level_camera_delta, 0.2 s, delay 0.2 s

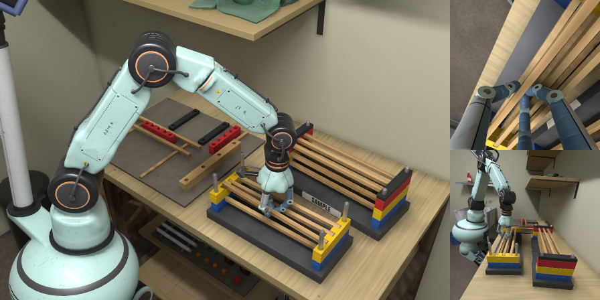R 90 927 923, -6 100 -4, 61 7 79, 9, tips 0 -18 147, 4 6 146, -11 6 145. Base. Camera 1033, -2 61 79, 100 4 0

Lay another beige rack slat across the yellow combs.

R499504498500500500499t500499500i501500500m499500500 B500500500
